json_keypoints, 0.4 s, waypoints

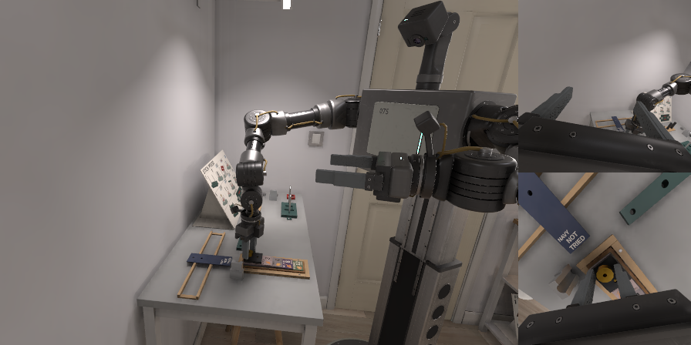R 513 -184 52, 0 0 -100, -81 -59 0, 34. L 519 207 471, 68 -73 -7, -73 -68 1, 110. Base. Camera 813 582 593, -37 -88 -29, -93 37 5
{"right": {"points": [512.3, -183.8, 171.8, 534.5, -168.3, 51.8, 490.6, -200.1, 51.8]}, "left": {"points": [437.2, 295.1, 478.9, 470.9, 163.1, 471.3, 566.2, 251.5, 469.7]}, "base": [0.0, 0.0, 0.000]}

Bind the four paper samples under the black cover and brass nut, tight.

{"right": {"points": [511.8, -184.1, 172.0, 513.9, -157.3, 52.0, 510.5, -211.4, 52.1]}, "left": {"points": [437.1, 294.7, 479.0, 470.9, 162.7, 471.4, 566.1, 251.2, 469.8]}, "base": [0.1, 0.0, 0.001]}
